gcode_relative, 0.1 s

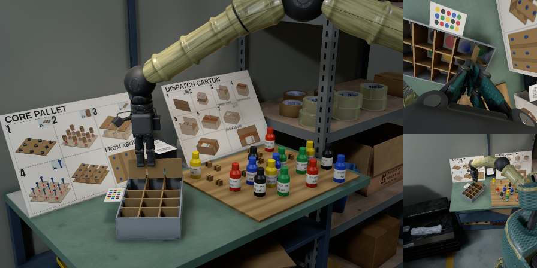R 973 -125 136, -3 -1 -100, 35 -93 0, 3. Base. Camera 368 1042 670, 33 -88 -33, -94 -35 0

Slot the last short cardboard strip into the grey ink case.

G91 G1 X3.3 Y1.2 Z-5.8 A-0.7 B1.7 C0.0 S0.0
